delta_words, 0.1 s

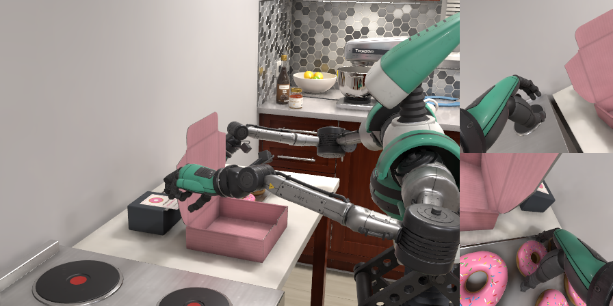R -64 657 1632, -1 100 0, -91 -1 -41, 96, tips 15 -12 123, 24 105 124, 6 106 125, -10 40 67, -22 39 60. L -100 469 1134, -41 81 42, 78 55 -30, 34, tips 15 -22 125, 24 -71 126, 6 -71 125, -10 -40 66, -22 -39 60. Base. Camera 681, 0 30 95, 100 0 0

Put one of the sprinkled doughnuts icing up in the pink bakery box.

R right 0 close 5t500508501i500492501m500491500r500500500l500500500 L close 1t500500500i500501500m500500500r500500500l501500500 B500500500
